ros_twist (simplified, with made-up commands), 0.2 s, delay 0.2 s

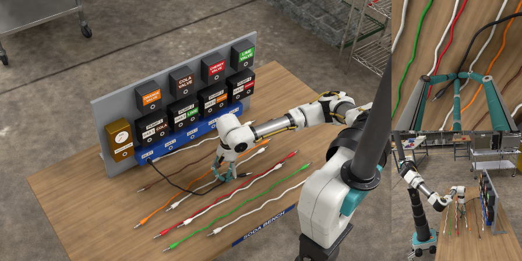R 484 -164 14, 0 0 -100, 96 -29 0, 6, tips 0 -7 200, 9 6 201, -8 6 200. Base. Camera -214 737 1492, 47 -50 -73, -73 -68 -1

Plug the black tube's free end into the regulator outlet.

twist: {linear: {x: 0.000, y: 0.000, z: 0.000}, angular: {x: 0.00, y: 0.00, z: 0.00}}
gripper: {position: 0.000}
thumb: {thumb_x: 0.000, thumb_y: -0.087, thumb_z: 0.021}
index: {index_x: 0.082, index_y: 0.045, index_z: 0.028}
middle: {middle_x: -0.084, middle_y: 0.047, middle_z: 0.031}
cmd_vel: {linear: {x: 0.000, y: 0.000}, angular: {z: 0.00}}
